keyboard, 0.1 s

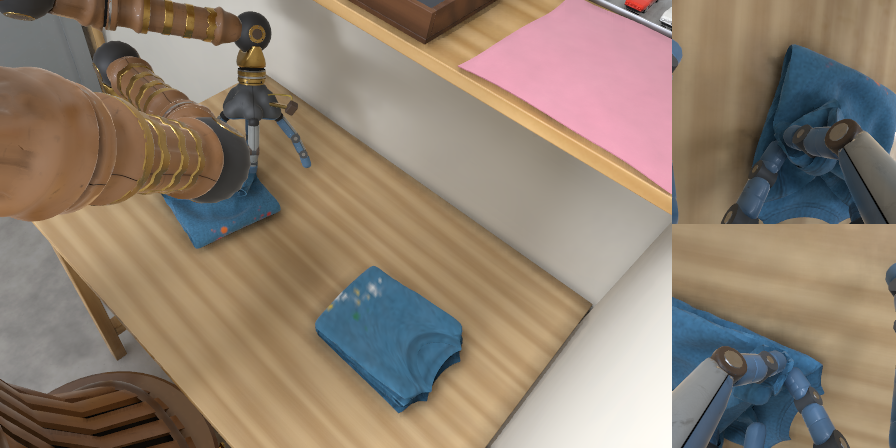R -306 902 809, 12 99 -8, -17 10 98, 3, tips 0 -11 178, 124 0 173, 0 12 177, -123 0 173. L -116 900 873, 2 88 -48, 17 -47 -86, 2, tips 0 14 178, 124 0 173, 0 -8 178, -124 0 173. Base. Camera 1756, 7 78 62, 100 -8 0

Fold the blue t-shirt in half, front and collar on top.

R> a1 z27 thumb 0 -2 0 index 4 0 -3 middle 0 3 0 ring -4 0 -3 L> z28 thumb 0 2 1 index 2 0 -2 middle 0 -3 0 ring -4 0 -3
